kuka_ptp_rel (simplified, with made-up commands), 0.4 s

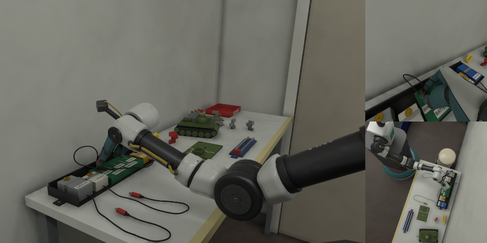R joints 58 1 60 -12 -62 62, 771 -254 54, 42 35 -84, 64 -77 0, 0, tips 15 37 124, 16 58 125, 6 45 63, -10 43 56, -22 42 51. Torso joints 220. Base. Camera 190 318 406, 46 -85 -27, -88 -48 3

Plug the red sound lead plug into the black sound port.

PTP_REL {A1 -0.08, A2 0.04, A3 -0.28, A4 0.01, A5 0.35, A6 0.06}
GRIP(0.1)
